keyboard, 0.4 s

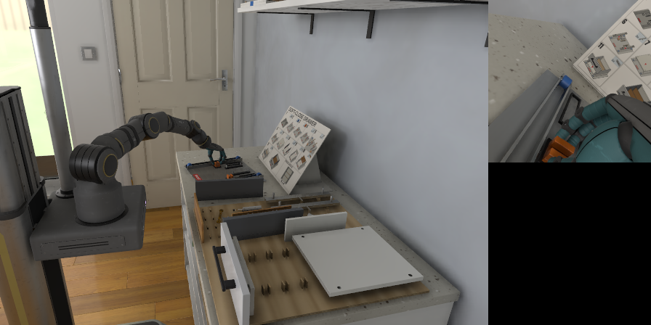R -116 598 1490, 3 99 12, 94 -7 33, 17, tips 13 25 104, 21 53 105, 6 55 105. Base. Camera 627, 1 37 93, 100 -2 0

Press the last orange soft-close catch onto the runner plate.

> d3 f3 s1 i1 j3 x15
